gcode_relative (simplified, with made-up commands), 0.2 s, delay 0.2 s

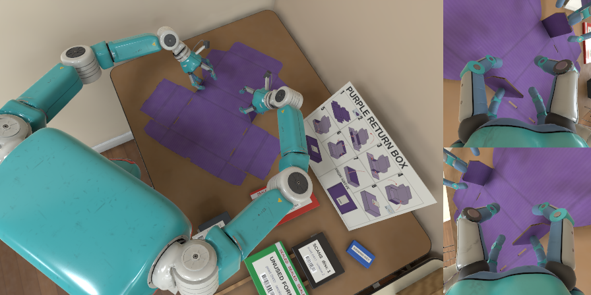R 605 -109 92, 8 64 -77, -9 -76 -64, 75, tips 0 -44 123, 40 0 123, 0 44 123, -41 0 123. L 603 78 90, 9 -64 -76, 12 -75 65, 73, tips 0 44 123, 40 0 123, 0 -42 123, -40 0 123. Base. Camera 122 -297 1018, 28 18 -94, 53 -85 -1

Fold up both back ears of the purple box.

T1 G91 G1 X-0.7 Y10.9 Z-7.7 A4.1 B-0.7 C0.0 S66.8
T1 M100 (thumb) 0.0 6.3 -0.1
T1 M100 (index) -10.7 0.0 -1.1
T1 M100 (middle) 0.0 -8.9 -1.1
T1 M100 (ring) 10.7 0.0 -1.2
T2 G91 G1 X-0.6 Y-10.8 Z-8.2 A-4.0 B-0.8 C0.0 S68.6
T2 M100 (thumb) 0.0 -4.6 0.2
T2 M100 (index) -4.6 0.0 0.3
T2 M100 (middle) 0.0 5.5 0.2
T2 M100 (ring) 4.6 0.0 0.3
